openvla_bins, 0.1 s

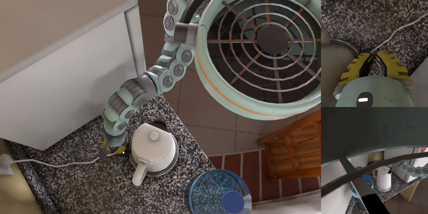R -158 137 956, -14 58 80, -97 -23 -1, 7. Camera 1034, 0 -28 -96

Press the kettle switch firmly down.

121 123 114 130 124 131 136
